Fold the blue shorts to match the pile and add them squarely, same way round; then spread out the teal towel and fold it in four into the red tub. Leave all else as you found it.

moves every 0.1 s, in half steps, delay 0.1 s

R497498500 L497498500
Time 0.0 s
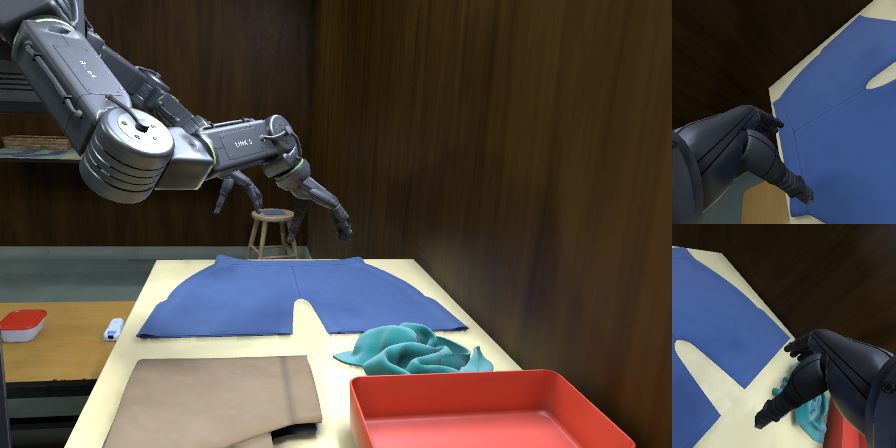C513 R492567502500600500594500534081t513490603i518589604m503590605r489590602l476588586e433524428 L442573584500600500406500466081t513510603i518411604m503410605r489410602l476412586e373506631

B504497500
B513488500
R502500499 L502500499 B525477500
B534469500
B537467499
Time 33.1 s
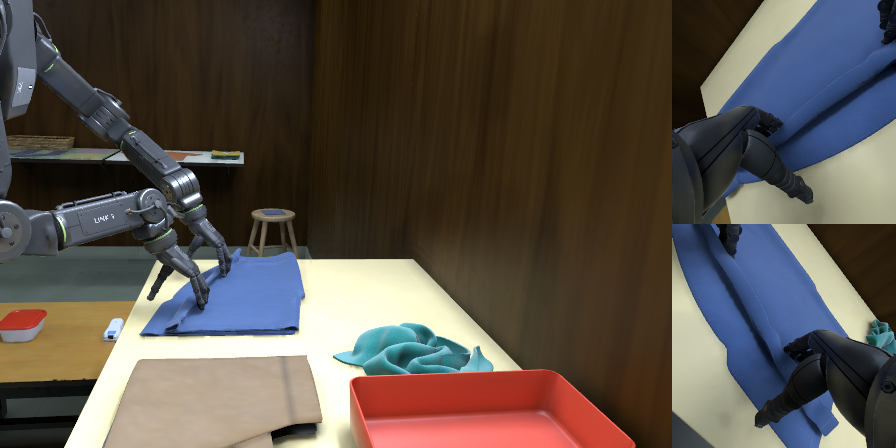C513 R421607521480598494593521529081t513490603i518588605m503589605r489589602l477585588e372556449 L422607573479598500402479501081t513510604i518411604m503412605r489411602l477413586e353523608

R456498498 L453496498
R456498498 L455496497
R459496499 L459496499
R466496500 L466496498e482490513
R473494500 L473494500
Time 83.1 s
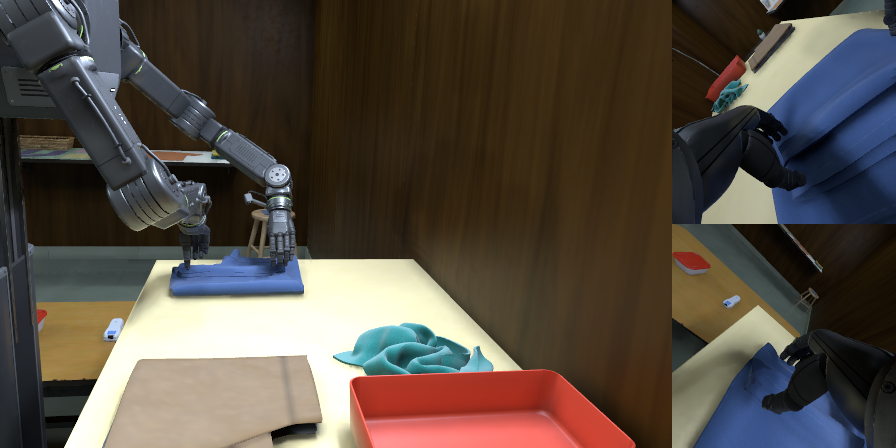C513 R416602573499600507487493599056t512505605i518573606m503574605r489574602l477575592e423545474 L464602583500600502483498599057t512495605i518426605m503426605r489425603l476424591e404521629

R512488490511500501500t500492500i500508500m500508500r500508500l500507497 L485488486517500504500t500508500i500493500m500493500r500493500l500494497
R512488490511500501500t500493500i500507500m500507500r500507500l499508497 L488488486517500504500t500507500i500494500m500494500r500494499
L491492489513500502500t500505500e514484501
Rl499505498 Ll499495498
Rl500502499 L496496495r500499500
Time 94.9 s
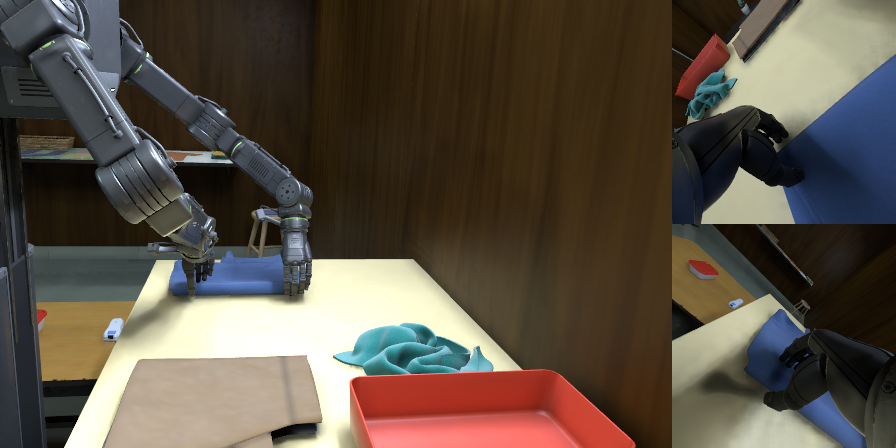C513 R424609545497598518484482597045t513510605i517568605m503568606r490569602l477571592e430536449 L476609553497598517484483597046t513490605i518432605m503431605r489431602l477429592e421527602

R498508501
hold
Rm500501500 L498502501
hold
Ri500501500 Li500499500
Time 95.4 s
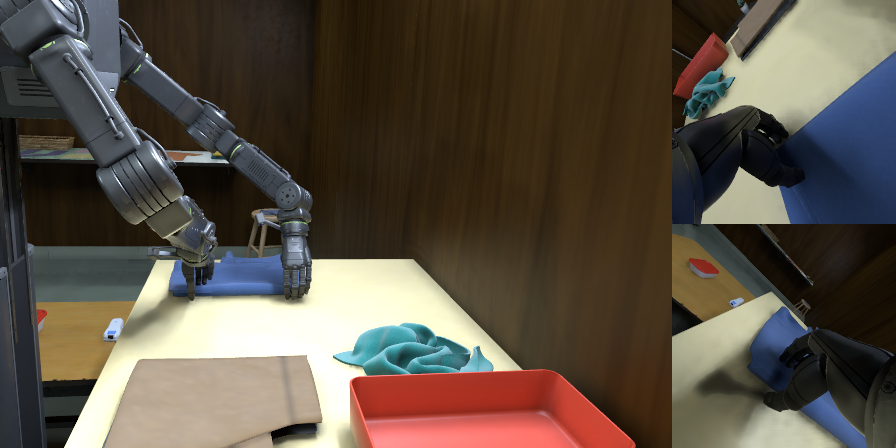C513 R424610545497598517484482597046t513510605i517568605m503568605r490569602l477571592e430536450 L476610553497599517484483597046t513490605i518432605m503431605r489431602l477429592e421527602

hold
Rt500502500i500499500m500499500r500495500l500495500 L497502503t500497500i500501500r500505500l500505500
R497504503t500509499i500495499m500497499r500493500l500493500 L498502504t500490499i500505500m500502500r500506500l500506500
R498504504503500500500t501520497i500489499m500494499r500494500 L497502505t501479496i500511499m500505499r500506500
R497504505t503533491i500483497m500491498 L497502508503500500500t503467490i500519496m500510498r500504500l500503500
R498500507506500500500t503529491i500484497m500490498r500496500l500496500 L497502508504500502500i500517496m500510498r500505500l500504500
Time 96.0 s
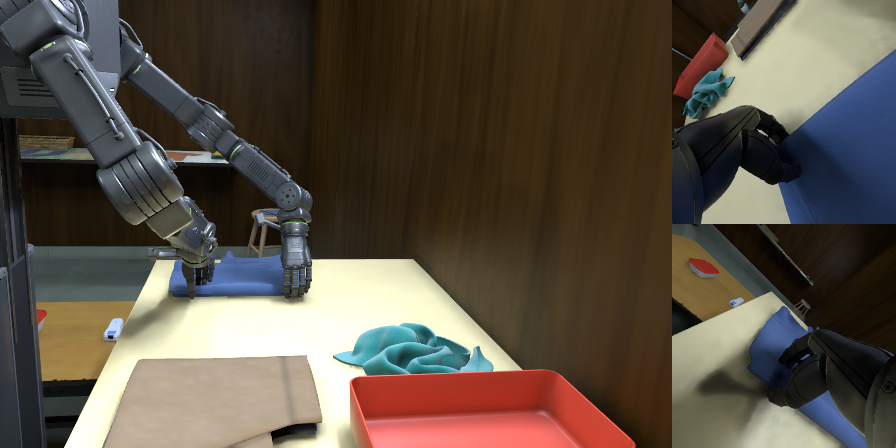C513 R424610545497598518484482597024t513526602i518560604m503564604r490563602l477564592e430536450 L476610553497598517484483597024t513475602i518441604m504436604r489437602l477435592e421527602

R497500505t501514496i500489498m500492499r500494500l500494500 L497500505506500500500t501486496i500509498m500507499r500506500l500506500
R495502504506500500500t500500501i500494500r500492500l500493500 L498500504506500500500t500501502i499504500m500503501r500507500l500507500
R495502504506500500500t500496502i500496500m500497501r500493500l500494500 L498500504506500500500t499506503i499502501r500506500l500506500
R495502504507500502500t501497502r500496500l500497500 L498500507507500502500t499506503
R497502505507500502500t501495502i500499500m500500501r500500499l500501500 L497502508507500502500t499508503i500500501m500499501r500499500l500499500
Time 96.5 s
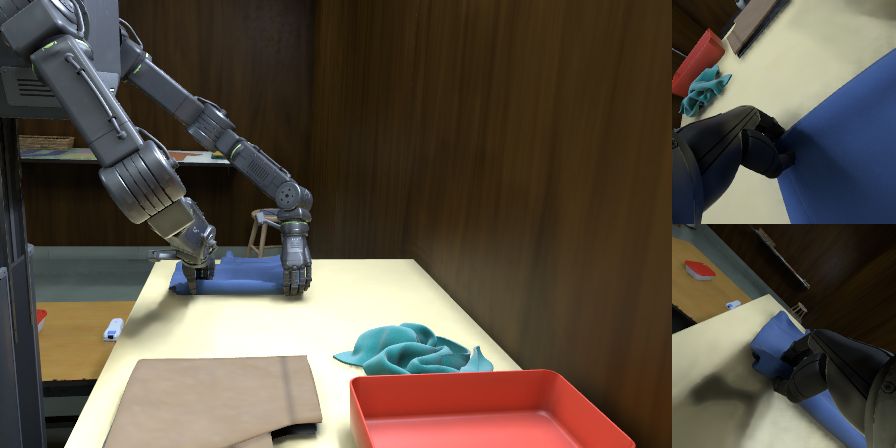C513 R424610546497597522484477596014t512529602i518555605m503557604r490556603l477556592e431536451 L476610554496598521484479596012t514469601i517445605m504443604r489445602l477444592e421527602

R497502505507500502500t500491502i500502501m500500501r500502499l500503500 L497502508508500501500t498511503i500498501m500500501r500497500l500497500
R497502505508500501500t500492502 L497502508508500501500t498511503
R497502505510500502500t500498501m500501501r500498500l500498500 L497500505510500502500t499504501i501500500r500502500l500502500
R497502505511500504500t501509498i500496499m500499500r500495500l500496500 L498502507511500501500t500493498i500505499m500501499r500506500l500505500
R497504505511500504500t502522493i500489497m500495499 L498502507513500502500t502479493i500511497m500504498e514488488
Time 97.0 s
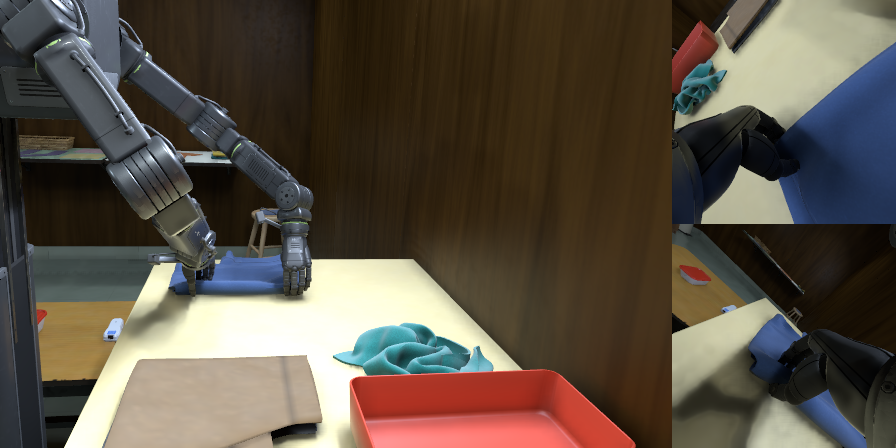C513 R424610547495596528484471595021t512523604i518557605m503557605r489555602l477557592e434533453 L476610555495596527484473595020t513476604i518444605m504443605r489445602l477443592e422526601

R495504507513500502500t504534485i499482494m501491497l500497500 L498502507514500501500t504470487i499516495m500508497
R497502505t505535480i499481492m501490496r500498500 L497500505513500502500t505467482i499518493m500509497
R495502504506500500500t505530482i499481492r500497500l500497500 L497500505t504471483i499518492m500508497l500502500
R495504504t506526484m500490496r500496500 L497502505i499520492m500508497r500503499
R495504504 L498502507t504473483m501509497l500503500
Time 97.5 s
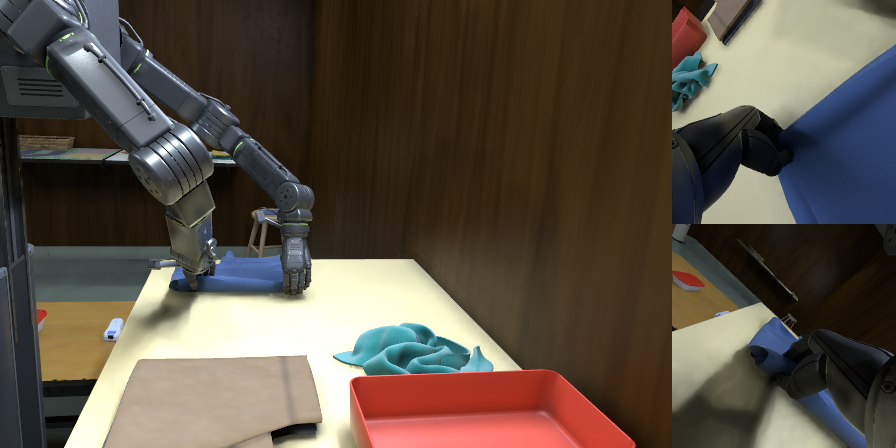C513 R424610549495594534485465593003t512538600i518553605m504555604r489554603l477554592e439529457 L475611556494594533485466593004t513464601i515447604m503447604r489447603l477447592e424524600

Ri499479492m500489496r500495499l500497500 L498502507t505473483i501521492r500504500
Rr501492497 Lm501509497l500502500
Rt506525484i499479491 Li503521491r501504500l500502500
Ri500478491m501489496 Lt504474485i500521492
Lt504472482i500522490m500509496r500504499l500502500
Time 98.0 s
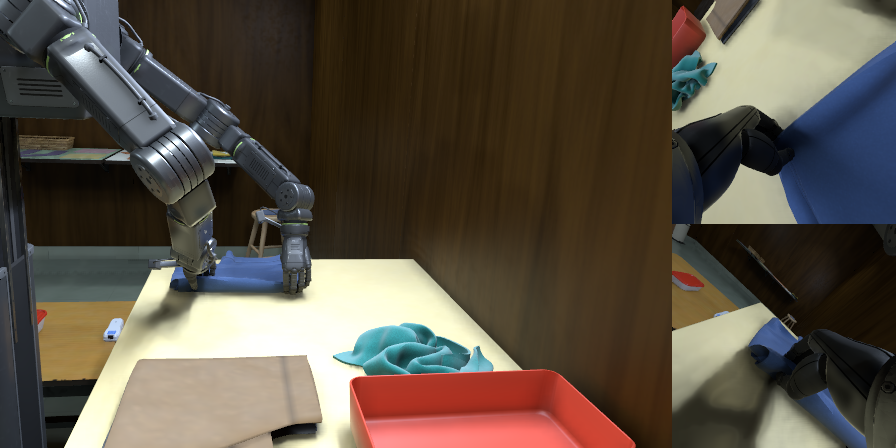C513 R424610549495594534484465592003t511539600i513554605m503554604r489551602l477551592e439529457 L475610557494594533485466593003t514464601i517448605m504449604r489450603l476450592e424524600

R496504501 Lm500510496
Lt503470481i497522490
hold
Rt506525484
Rl500499500 Lt504470481i501523490r501503499
Lm500510496l500501500
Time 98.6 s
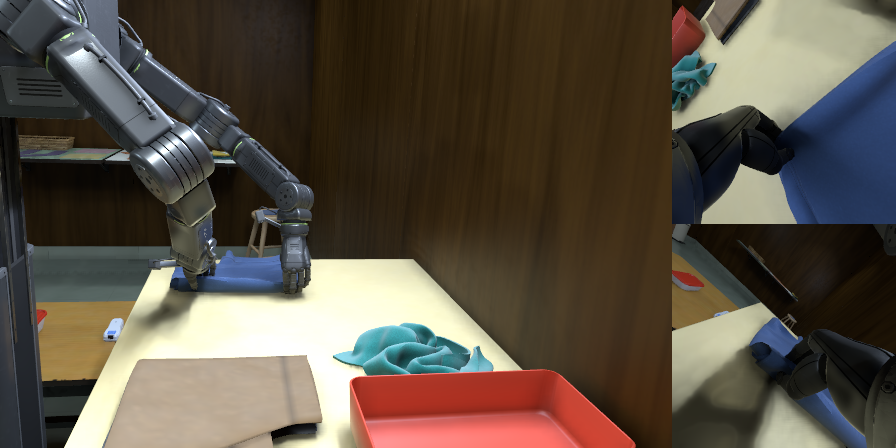C513 R424610549495594534484465593002t512539600i514554605m503554604r489551602l477551592e439529458 L475610557494594534485466593002t514463601i515448605m504449604r489451603l476452592e424524600

hold
Rm500489496
Li499524489m501511495r500504499
hold
hold
hold
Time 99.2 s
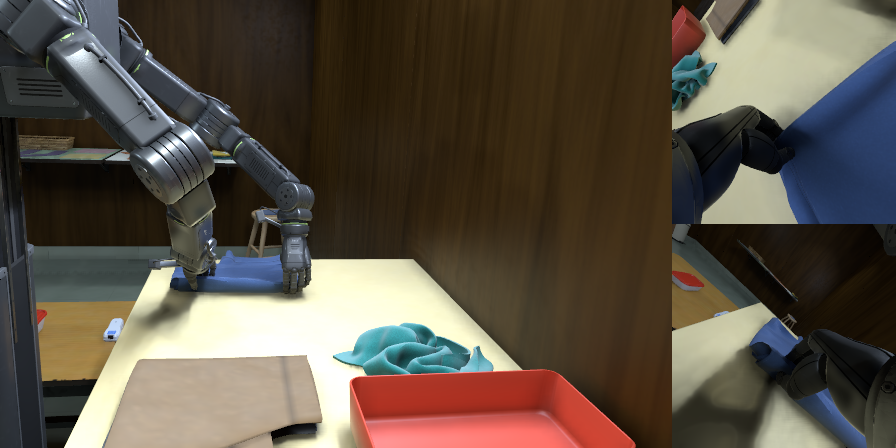C513 R424610549495594534484465593002t512539600i513554605m503553605r489551602l477551592e439529457 L475610557494594534485466593002t515463602i516448605m504449605r489452603l476453592e424524600

hold
Lt504469480
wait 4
Ll500501500
R494502502 L500500503
R493492504496500501500 L500490503499500498500
R494480505493500501500t506526484 L500480506496500498500
R494470505492500499500 L500468506493500498500i500525489
R495462504492500499500i503477491l500498500 L498460507490498498500
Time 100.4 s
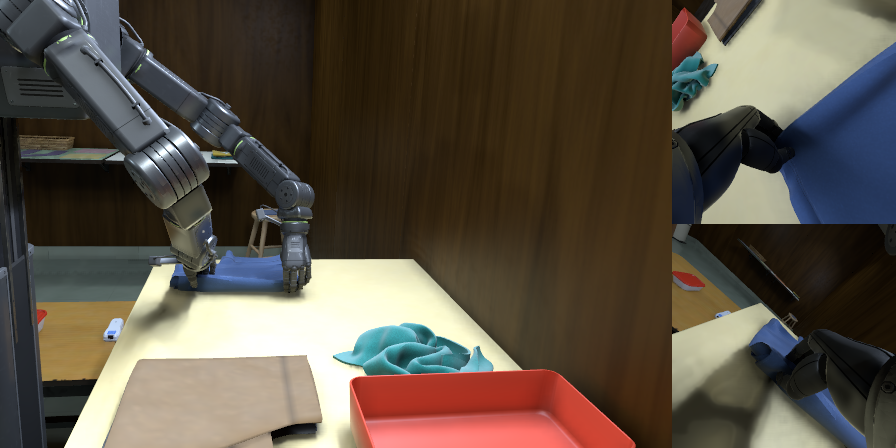C513 R424608550494595532484468593002t511538600i513554605m502553605r489550602l476551592e435532454 L475608557495594532485467593001t515463602i517448605m504450605r489453603l476454592e424523603

R495456504492500497500m501489495 L497456505490498498500
R497452505492500497500t506527483 L497454505490498498500m500511495
R497450505490502498500m501488495 L498450507490500498500
R495448507487502498500t504528482l500498499 L501446510487500498500t503469479
R497444508487502498500i496478490 L499444511487500498500r501503499
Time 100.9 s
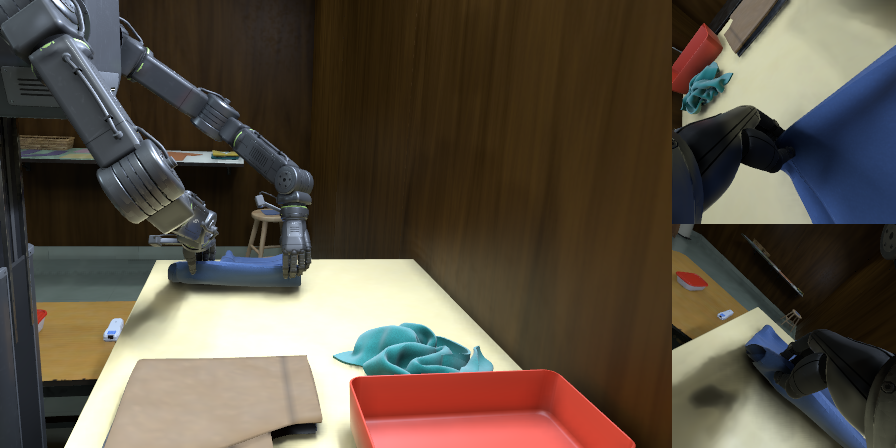C513 R423600551495597526484474595002t514538601i521552605m503552605r490550602l477550592e429536449 L475600559496596526484474595001t515463602i518448606m504450605r489453603l476454592e422520610

R495442510487500498500 L498440513487500498500
R496438511487500498500l500498500 L498438513487500498500
R495434512487500498500 L498434513487500498500
R495432512487500498500 L499432514486500499500e490472540
R493428514487500498500i499477489 L498428515486500499500
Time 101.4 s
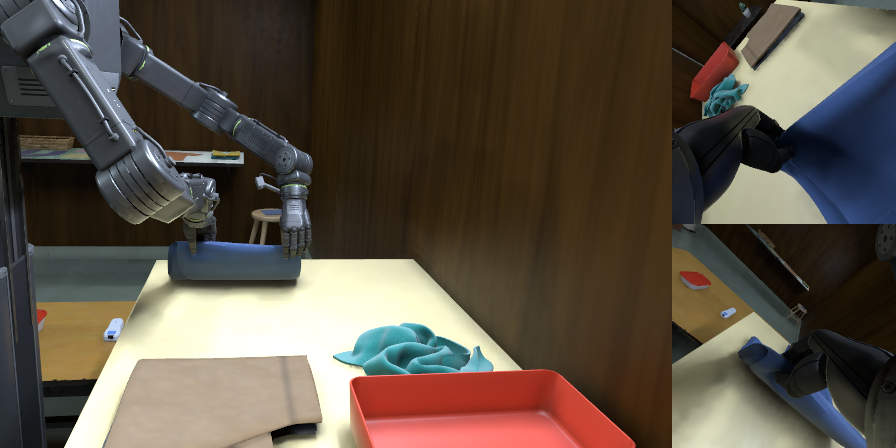C513 R423588553497598517484482597002t514538601i518553605m503551605r490550602l476549592e430536450 L475588561497598518484482597001t515463602i518448606m504450605r489454603l476454592e419516619

R495426515486500496500t505529481 L497426518487500498500
R495430515489500496500 L498430515487500498500
R495450510 L496448511
R495472504496502498500
hold
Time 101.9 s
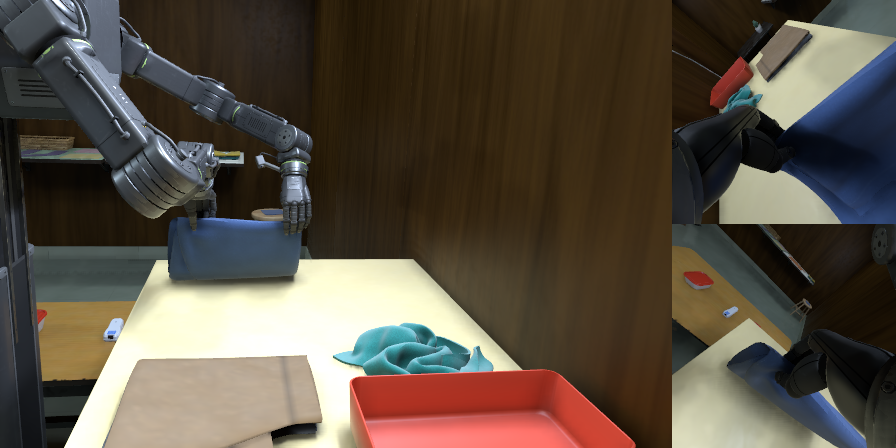C513 R423577555498599511483489598002t513538601i516553605m502551605r490549602l476549592e434534454 L474577564498599511484489598001t515463602i518448606m504450605r489454603l476454592e417511625

hold
hold
R499498498500500500500
hold
R497492500e501492502 L500492497e503492497
R496478498e500478500 L500478497e503478497
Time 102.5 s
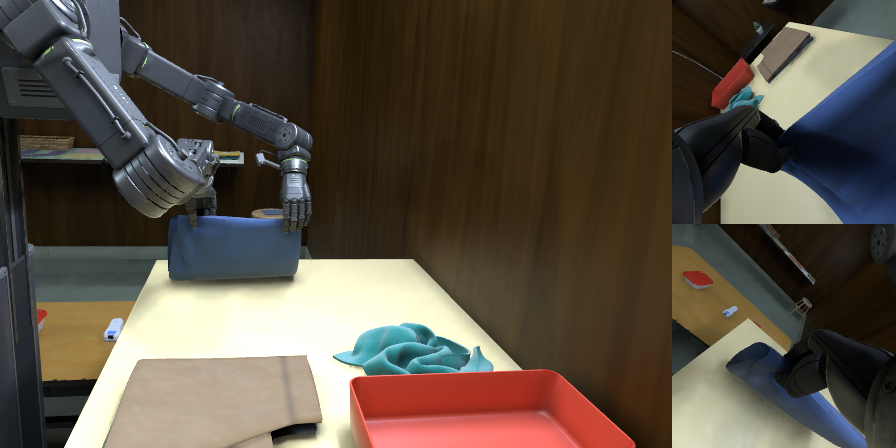C513 R423577555498599510484489598002t513538601i516553605m502551605r490549602l476549592e434534454 L474577564498599510484489598001t515463602i518448606m504450605r489454603l476454592e417511625

R497458497e500460500 L500458497e503460497
R497440497e503446500 L499440498e502446499
R497430497e503440500 L499430498e501440502
R496432498e504440502 L499432498e500440500
R496436498e501442502 L499436498e502442499
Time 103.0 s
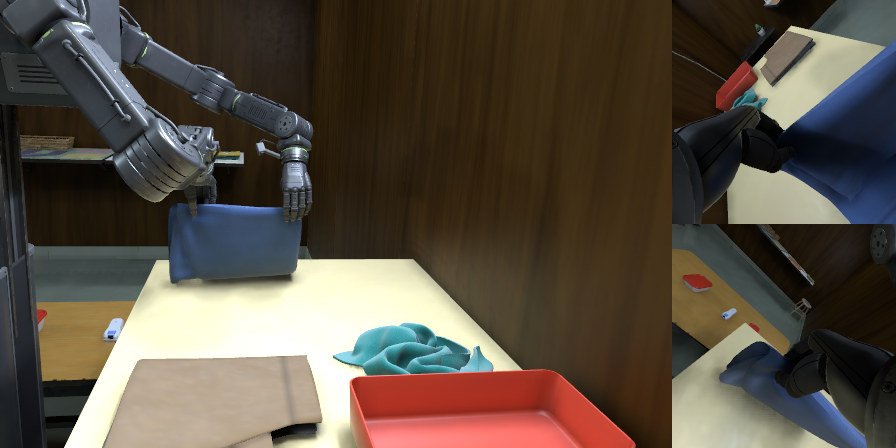C513 R423567555498599510484489598002t513538601i516553605m502551605r490549602l476549592e434525454 L474568563498599510484489598001t515463602i518448606m504450605r489454603l476454592e417501626

R497442500e501442502 L500442500e502444499
R499452498e498446501 L500450500e502448496
R499468498e497460500 Le500462494
R496484498
hold
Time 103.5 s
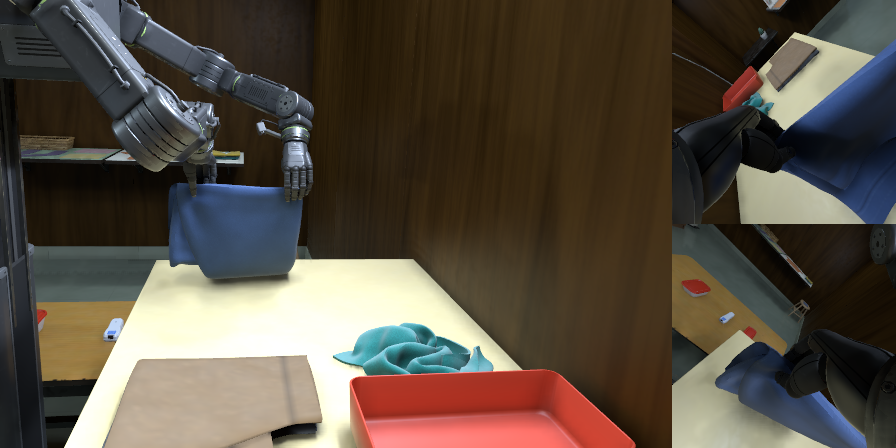C513 R423558555498599510484489598002t513538601i516553605m502551605r490549602l476549592e434515454 L474558564498599510484489598001t515463602i518448606m504450605r489453603l476454592e417492625

hold
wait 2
L499496498
hold
hold
R497476497496500498500 L499474498496498498500
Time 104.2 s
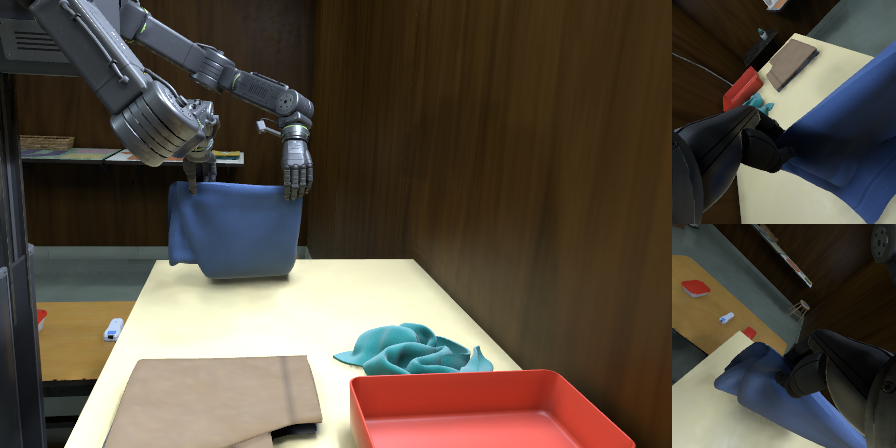C513 R423558555498599510484489598002t513538601i516553605m502551605r490549602l476549592e434515454 L474558564498599510484489598001t515463602i518448606m504450605r489453603l476454592e417492625

R499454496493500498500 L500450497493498498500
R500434494490500498500 L502432496490498498500
R502430493490500498500 L505428496489498496500
R503432492490500498500 L505432493490500498500
R505438490490500498500 L506436492490500498500
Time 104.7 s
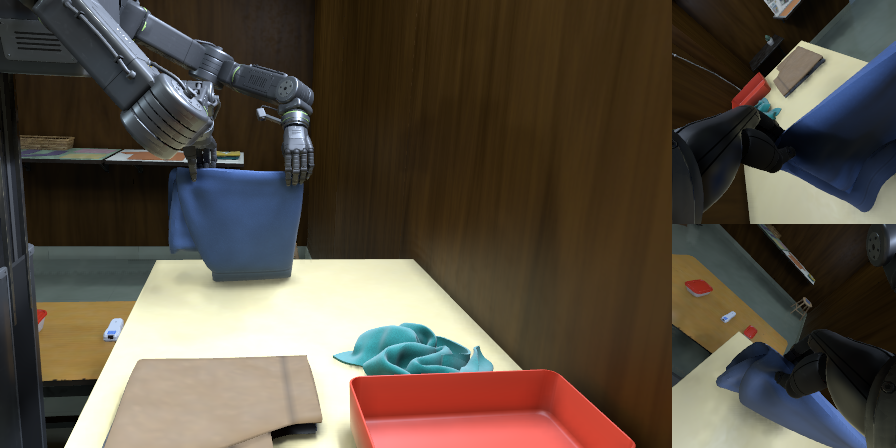C513 R423547554499600505484495599002t513538601i516553605m502551605r490549602l476549592e438512456 L475547563499600505483495598001t515463602i518448606m504450605r489453603l476454592e416489628

R504448489490500498500 L508446491492500499500
R505458488492500499500 L508456491493498498500
R508470485492498499500 L509470489493496498500
R510478481492494499500 L509478489493494498500
R513484473490488498500 L509484492496488498500
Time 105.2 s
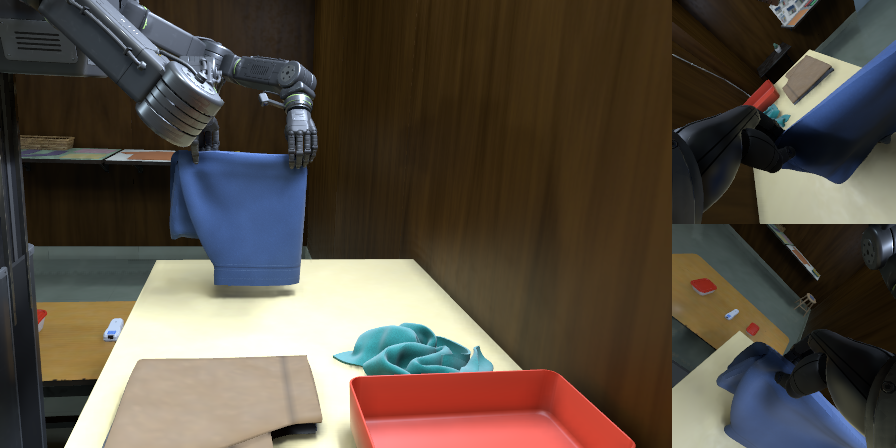C513 R425540552500600499483501598002t513538601i516553605m502551605r490549602l476549592e442507457 L477540561500600500482500598001t515463602i518448606m504450605r489453603l476454592e416487629

R517488464492482497500 L512486495496482498500
R520490456492476497500 L511486498496476498500
R523490451493470498500t505529481 L511488501496470498500
R527490442493466498500 L510490502496466498500
R531490438493462498500 L508490503496462498500e489490515
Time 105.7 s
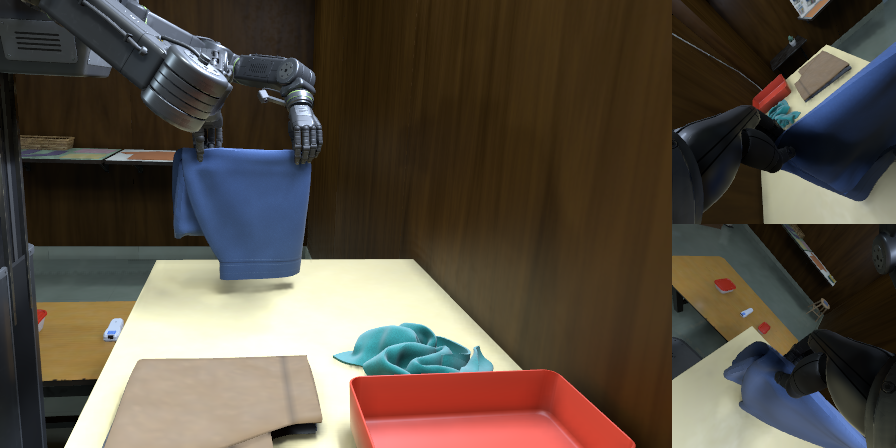C513 R430538544502600494467506594002t513538601i515553605m502551605r490549602l476549592e445501452 L479538561501600497467503594001t515463602i518448606m504450605r489453603l476454592e415487630

R536490434492458497500 L505492503497458497500
R540492433492456497500 L504492505497456497500
R544492432493454495500e515442466 L501492504499454498500
R546494434493454495500e518438469 L500492506499452498500
R547494435493454495500e520430474 L497494503499452498500
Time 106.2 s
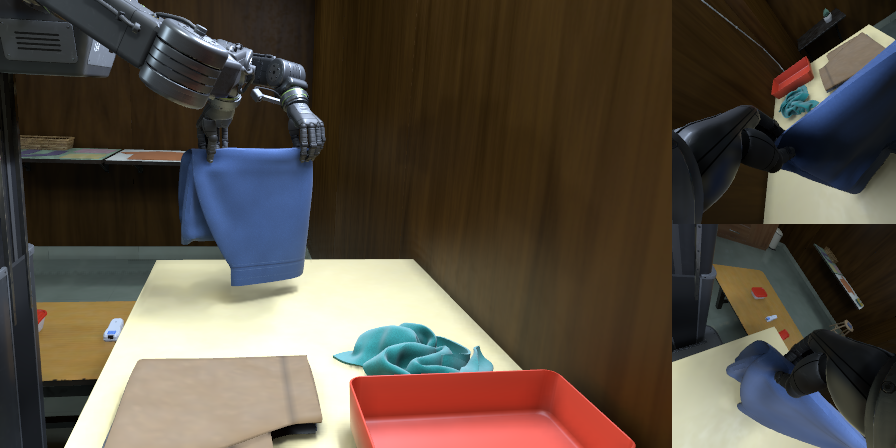C513 R438537531507599491441511580001t513538601i515553605m502551605r490549601l476549592e447492444 L480536562503600496441505580001t515463602i518448606m504450605r489453603l476454592e412485633

R550496438493454495500e521426479 L496496501497454497500
R550496441493456495500e519430486 L496496498497456497500
R551496445492458494500i501476490e518438493 L496496495497458497500
R549496450493462492500e515444495 L495496494497460497500
R549496452492464491500e513450499 L495496491497462497500
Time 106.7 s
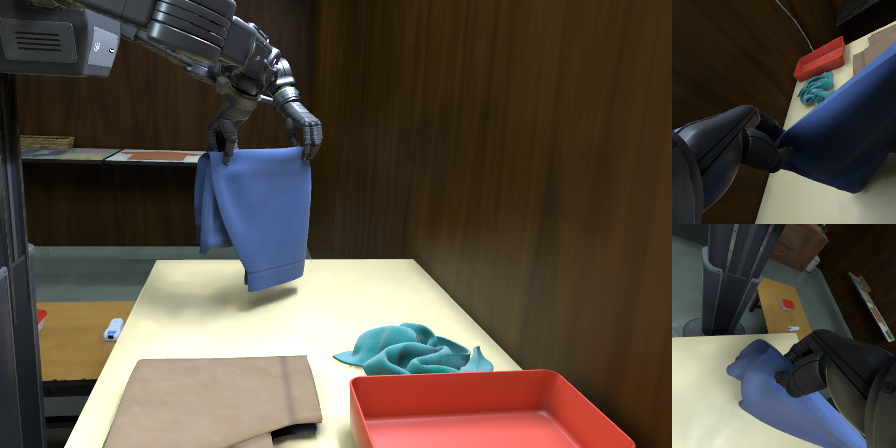C513 R449536520514599490420517558001t515538601i518553606m503551605r490549601l476549592e451479441 L480536562505600496420507559001t515463602i518448606m504450605r489453603l476454592e410488634

R549498455495464491500m501489495l500498500e513448502 L495498491499462496500
R550498457494464490500i498476489e512448505 L495498491499462496500
R551498458494464490500m501488495e512450508 L495498491499464496500
R552498460495464488500e511454509 L494498490499464496500
R552498463495464488500e510454512 L494498487499464496500
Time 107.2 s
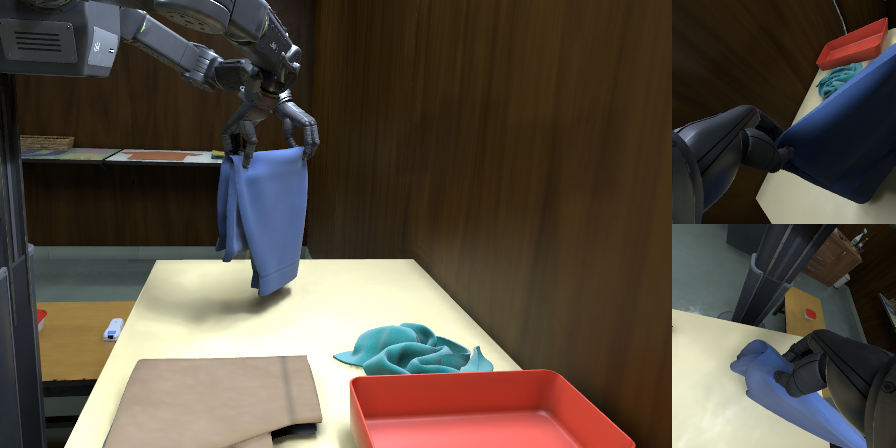C513 R460536512522597491410524537001t515538601i517553606m502551605r490549601l476548592e453469441 L480536560509600496408509537001t515463602i518448606m504450605r489453603l476454592e410492632

R554498464495464488500t504530480e510456515 L493498485500464497500
R555496466495464488500e509456513 L494498484500464497500
R555496468497464487500e509460516 L494498484500464497500
R556496470497464487500e507460518 L494498481499464496500
R556498470498464486500e507464518 L494498481499464496500
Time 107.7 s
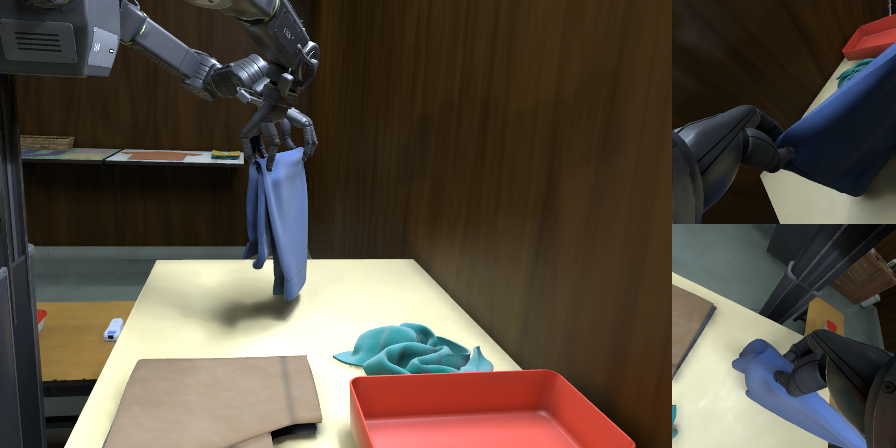C513 R471536505531595496406531513001t515538601i517553606m502551605r490549601l476548592e455461443 L479536557511599498402511514001t515463602i518448606m504450605r489453603l476454592e412497626

R557498471498466486500e506464516 L493498477499464496500e527514461
R557498474500464484500e503474513 L492498473500464497500e559456470
R558498476501464486500e504484510 L492498470500464497500e596382470
R555498478501466486500 L495498476500466497500i499525488e610334462
R539496484499476490500 L499498490503474497500e585356466
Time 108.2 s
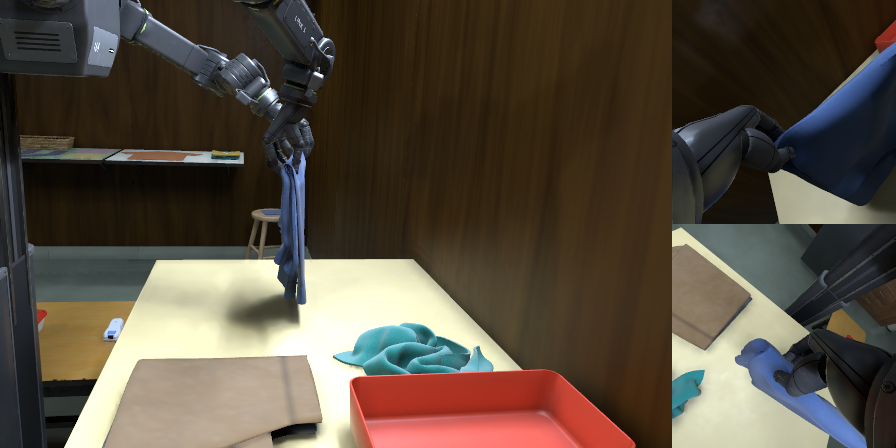C513 R483536501540592504409540490001t515538601i517553606m502551605r490549601l477547592e455456445 L478536551514599500401514490001t515463602i517448606m504450605r489453603l476454592e424487620

R521496490r500497499
hold
hold
L495496504
Rr501496499
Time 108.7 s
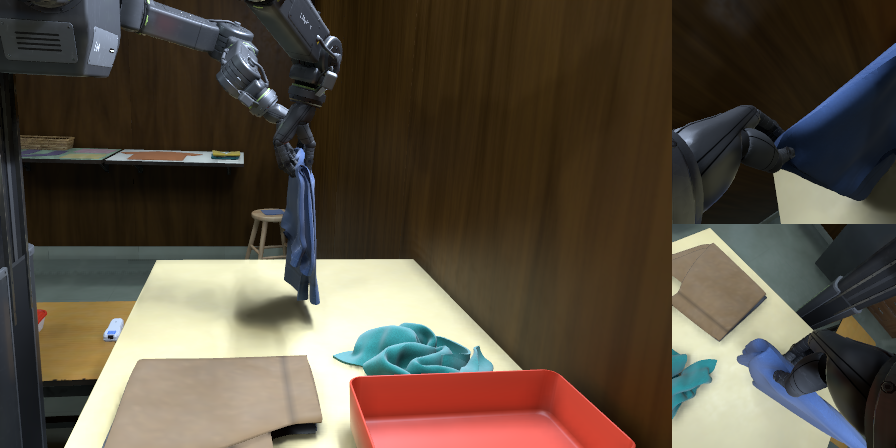C513 R486536500542591506411542485001t515538601i517553606m502551605r489549601l476547592e455455446 L478536551515599502402515483001t514463602i517448606m504450605r489453603l476454592e430476617

hold
R499498498
hold
Ri500475489
hold
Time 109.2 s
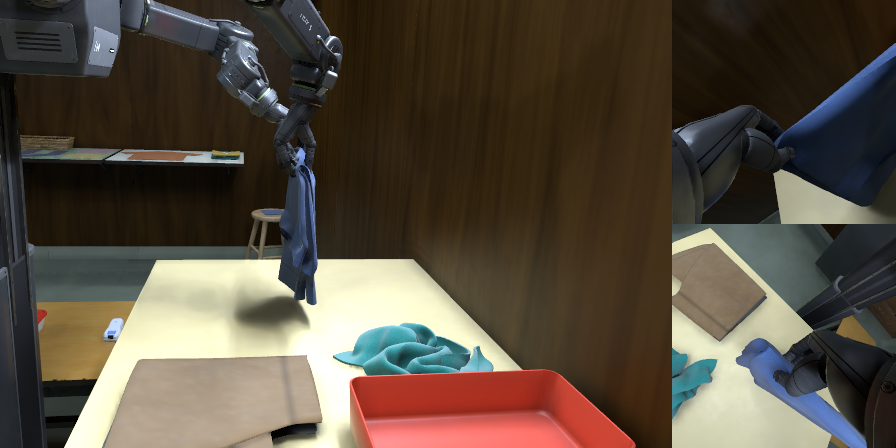C513 R487536500542591506411542485001t515538601i517553606m502551605r490548602l476547592e455455446 L479536551514599502402515483001t514463602i517448606m504450605r489453603l476454592e430475617

hold
hold
hold
hold
hold
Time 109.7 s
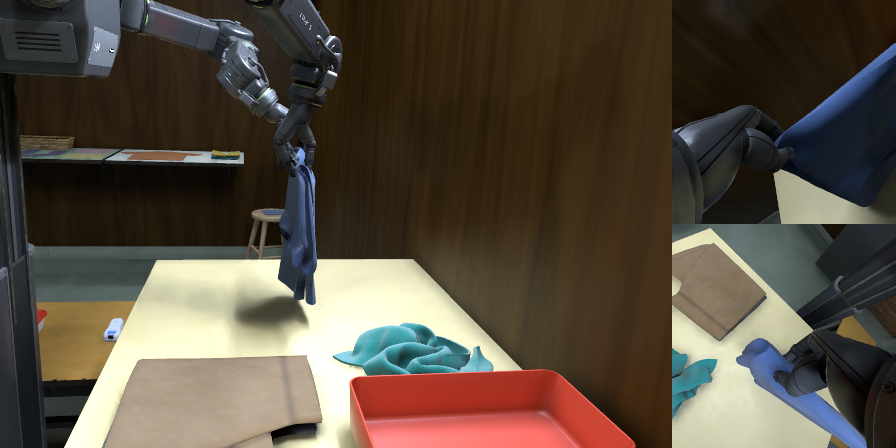C513 R487536500542591506411542485001t515538602i516553606m502550605r490548602l476547592e455455446 L478536551514599502402515483001t514463602i517448606m504450605r489453603l476454592e430475617

hold
hold
hold
hold
hold
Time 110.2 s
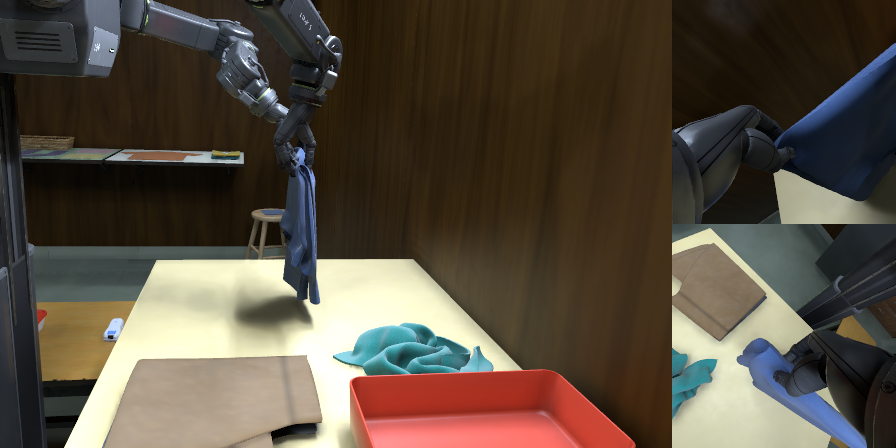C513 R487536500542591506411542485001t515538602i516553606m502550605r490548602l476547592e455455446 L478536551514599502402515483001t514463602i517448606m504450605r489453603l476454592e430475617

hold
hold
hold
hold
hold
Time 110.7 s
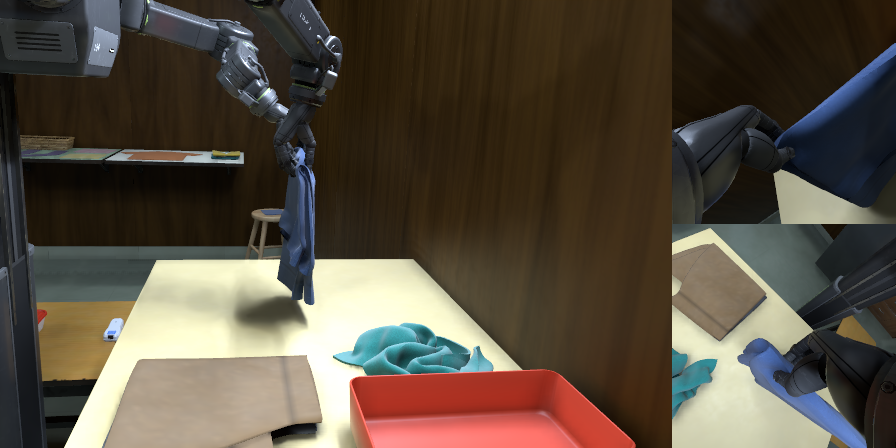C513 R487536500542591506411542485001t515538602i516553606m502550605r490548602l476547592e455455446 L478536551514599502402515483001t514463602i517448606m504450605r489453603l476454592e430475617

B500498500
B499493500
B497485500
B495476500
B494468500
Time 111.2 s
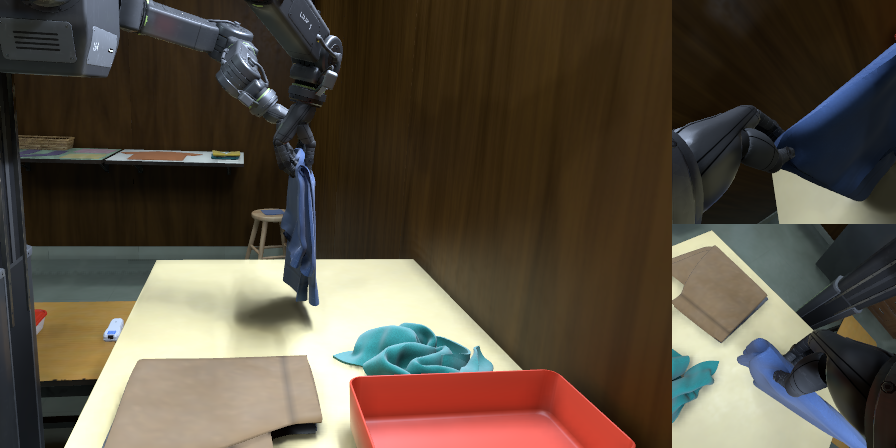C513 R487536496542591506411542484001t515538602i516553606m502550605r490548602l476547592e455455440 L478536547514599502402514483001t514463602i517448606m504450605r489453603l476454592e430475611

B493460500
B492453500
B491448500
B490443500
B489439500
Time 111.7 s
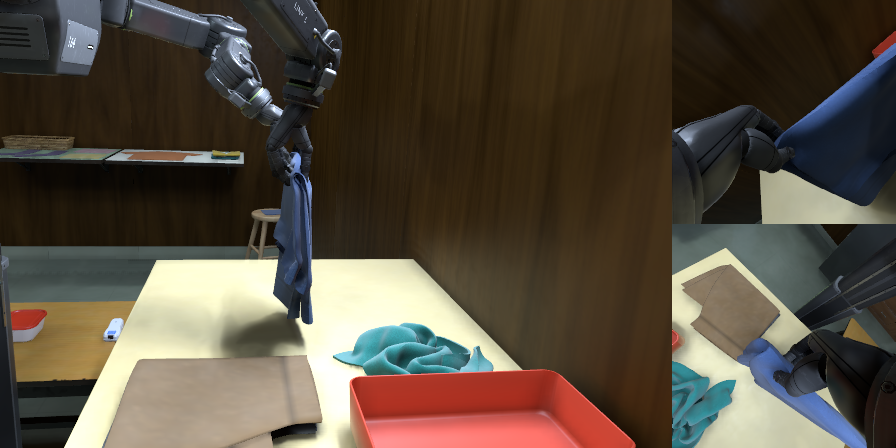C513 R486536470542591506411542485001t515538602i516553606m502550605r490548602l476547592e455455416 L478536521514599502402515483001t514463602i517448606m504450605r489453603l476454592e430475587

B488435500
B487433499
B487432499
B488433500
B488434500
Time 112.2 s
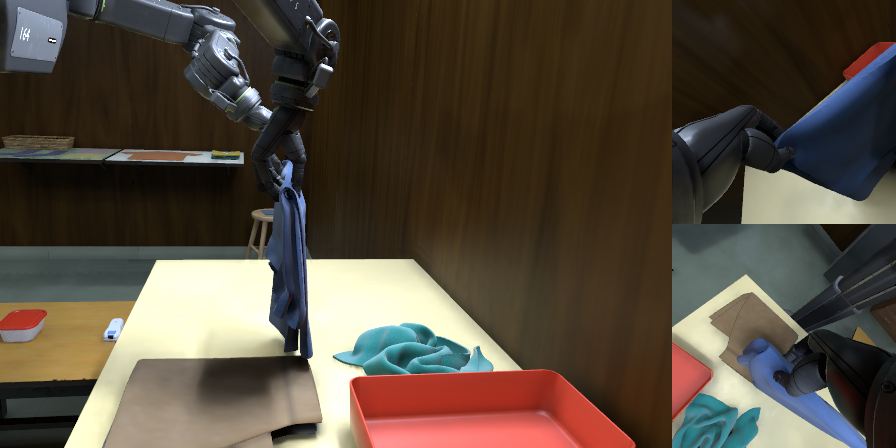C513 R485536435542591506411542485001t515538602i516553606m502550605r490548602l476547592e454455381 L477536486514599503402515484001t514463602i517448606m504450605r489453603l476454592e429475552

R497500503500500500500 B489436500
R497498503 B489439500
R496498501 B490444500
B491449500
B492455500
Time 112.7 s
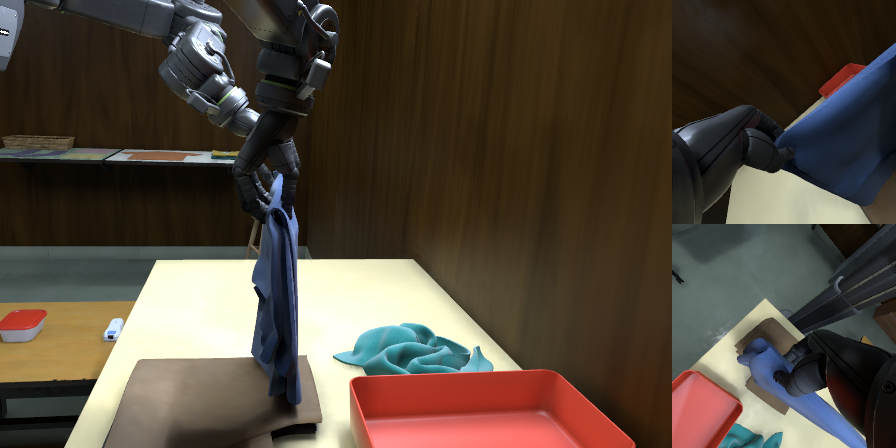C513 R485536404542591507411542485001t515538602i516553606m502550605r490548602l476547592e454455350 L477536455514599503402515484001t514463602i517448606m504450605r489453603l476454592e429475522

B493462500
B494470500
B496478500
B498486500
hold
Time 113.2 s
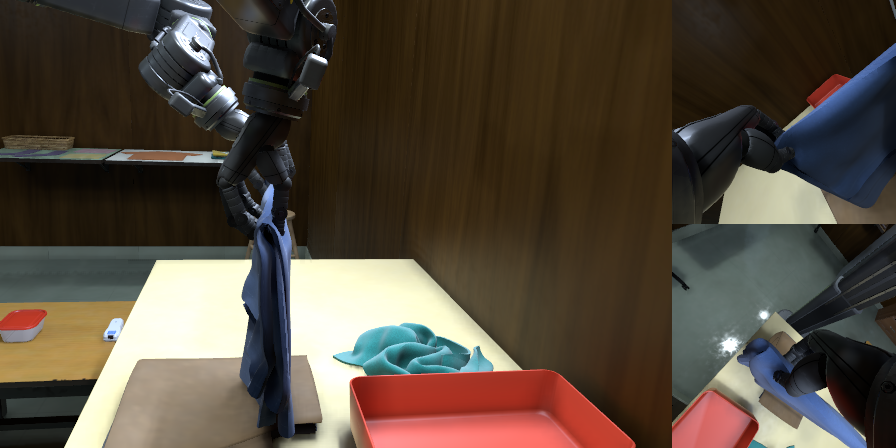C513 R485536389542591507411542485001t515538602i516553606m502550605r490548602l476547592e454455336 L477536440514599503402515484001t514463602i517448606m504450605r489453603l476454592e428475507

hold
hold
hold
hold
hold
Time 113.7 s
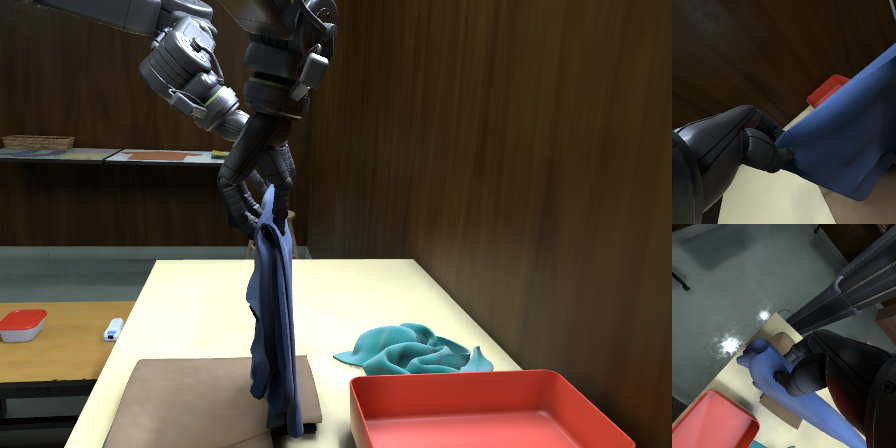C513 R485536390542591507411542484001t515538602i516553606m502550605r490548602l476547592e454455335 L477536441514599502402515484001t514463602i517448606m504450605r489453603l476454592e429475507

hold
hold
hold
R497498503500500500500 L497498503
hold
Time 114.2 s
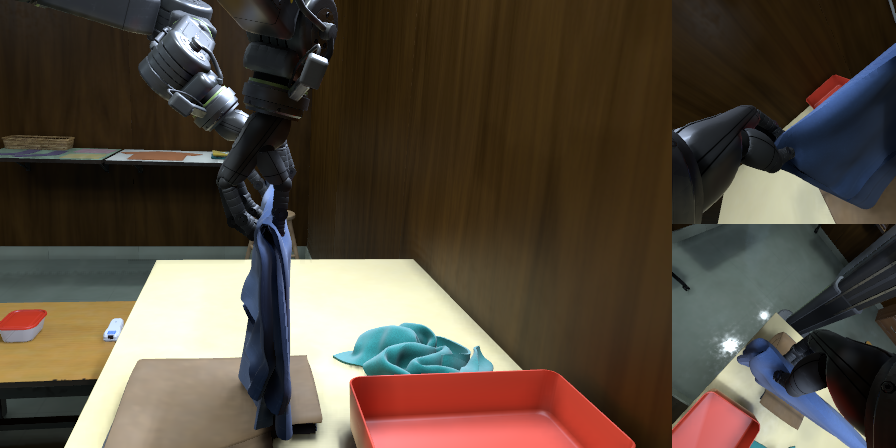C513 R485536389542591507411542484001t515538602i516553606m502550605r490548602l476547592e454455335 L477536440514599502402515484001t514463602i517448606m504450605r489453603l476454592e429475507

hold
hold
hold
hold
hold
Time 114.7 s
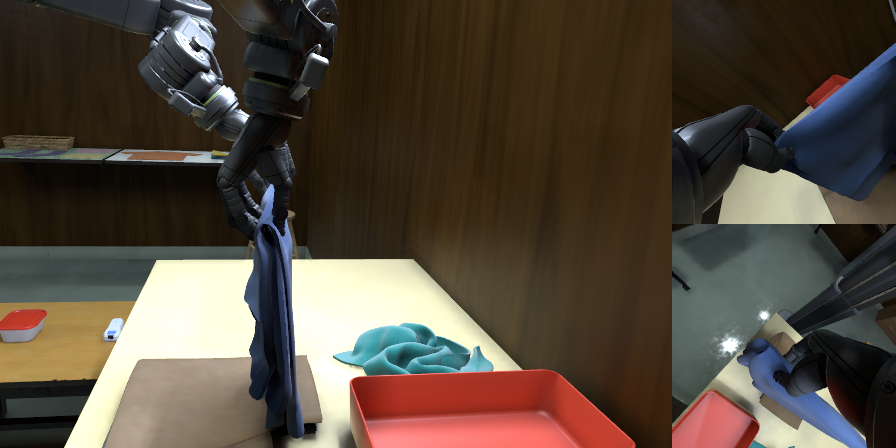C513 R485536389542591507411542484001t515538602i516553606m502550605r490548602l476547592e454456335 L477536440514599502402515484001t514463602i517448606m504450605r489453603l476454592e429475507

hold
hold
hold
hold
hold
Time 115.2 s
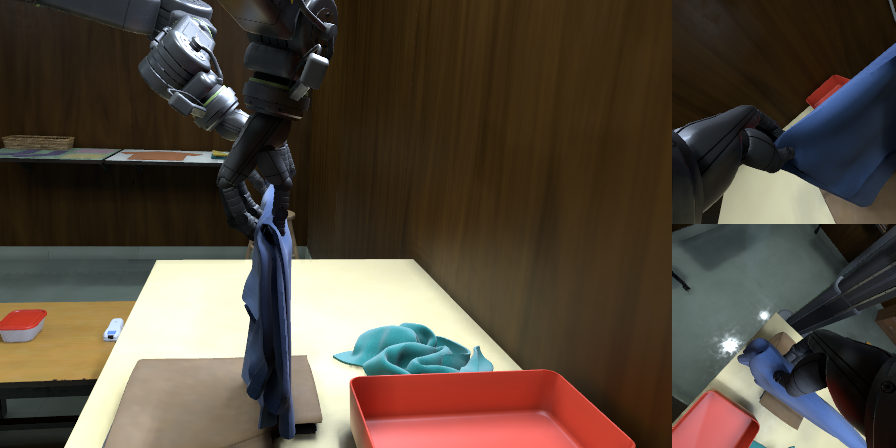C513 R485536390542591507411542484001t515538602i516553606m502550605r490548602l476547592e454456335 L477536440514599502402515484001t514463602i517448606m504450605r489453603l476454592e429475507

hold
hold
hold
hold
hold
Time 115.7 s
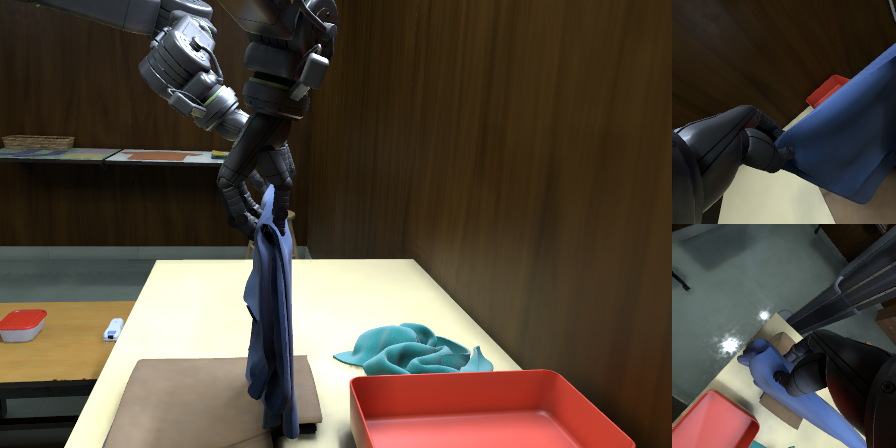C513 R485536390542591507411542484001t515538602i516553606m502550605r490548602l476547592e454456335 L477536440514599502402515484001t514463602i517448606m504450605r489453603l476454592e429475507

hold
hold
hold
hold
hold
